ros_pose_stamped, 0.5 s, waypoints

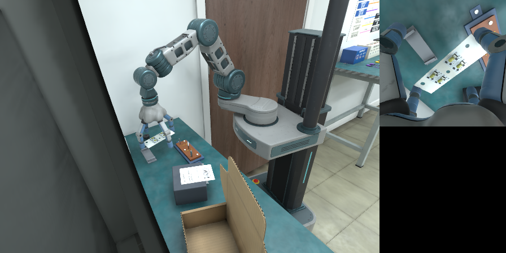R 543 -39 904, -1 0 -100, -42 91 0, 157, tips 0 -88 158, 79 0 158, 0 88 157, -77 0 158. Base. Camera 605 732 1405, -22 -82 -52, -95 31 -9
pose: {position: {x: 0.5430, y: -0.0392, z: 0.9042}, orientation: {x: 0.213, y: -0.977, z: 0.001, w: 0.003}}
gripper: {position: 0.1573}
thumb: {thumb_x: 0.0000, thumb_y: -0.0883, thumb_z: 0.1576}
index: {index_x: 0.0790, index_y: 0.0000, index_z: 0.1583}
middle: {middle_x: 0.0000, middle_y: 0.0881, middle_z: 0.1573}
ring: {ring_x: -0.0766, ring_y: 0.0000, ring_z: 0.1582}
base: {forward: 0.0000, left: 0.0000, turn_left: 0.000}

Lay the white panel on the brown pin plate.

pose: {position: {x: 0.5205, y: -0.0264, z: 0.8975}, orientation: {x: 0.611, y: -0.792, z: -0.002, w: 0.003}}
index: {index_x: 0.0754, index_y: 0.0000, index_z: 0.1595}
middle: {middle_x: 0.0000, middle_y: 0.0883, middle_z: 0.1573}
ring: {ring_x: -0.0727, ring_y: 0.0000, ring_z: 0.1587}
